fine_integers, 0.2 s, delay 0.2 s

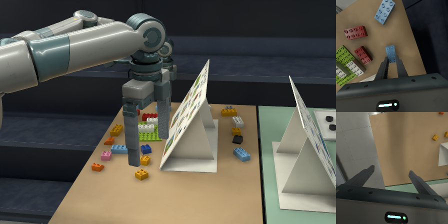R 713 -5 1131, 0 0 -100, 0 100 0, 128. L 343 816 851, 0 0 -100, 1 100 0, 25. Base. Camera 1147 -775 1604, -41 82 -40, 90 44 -2
71307,-518,113095,-12,-31397,27,12800,34332,81638,85134,-84,-31386,49,2478,0,0,0

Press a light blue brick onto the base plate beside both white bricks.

71304,-520,113117,-12,-31399,48,12800,34866,79754,87690,4171,-31106,57,12,1,-10,-4
